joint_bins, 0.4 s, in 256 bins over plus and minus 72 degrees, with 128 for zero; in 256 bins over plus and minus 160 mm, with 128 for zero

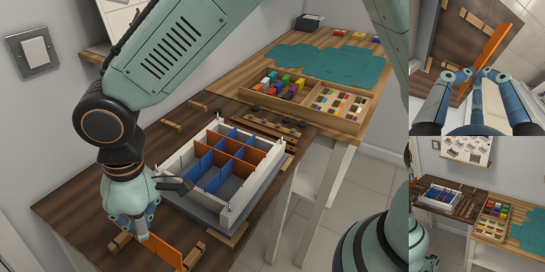R joints -33 23 106 -5 45 -53, 388 258 111, -1 1 -100, 1 100 1, 0, tips 0 -9 146, 5 4 145, -5 4 146. Torso joints 279. Base. Camera 115 436 554, 46 -65 -61, -82 -57 -2

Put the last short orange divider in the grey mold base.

144 111 136 131 135 109 39 128 128 128 128 128 128 128 128 128 128 128 128 128
